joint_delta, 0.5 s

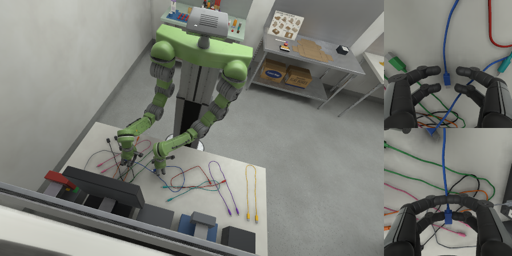R joints 9 -12 56 73 126 142 119, 506 -260 75, 12 0 -99, 99 -6 12, 0, tips 18 -6 129, 18 4 129, -18 13 130, -18 -13 130. L joints -35 11 31 67 132 134 16, 477 -87 27, 4 -5 -100, 87 50 0, 25, tips 18 21 130, 18 -20 131, -18 -20 130, -18 20 130. Torso joints 743. Base. Camera 891 78 1124, -59 -3 -81, -23 96 14

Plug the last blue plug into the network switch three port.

Rt501520483i500470472m500467473r500533471 L495499493510495506570499t500500500i500500500m500500500r500500500 B500500500
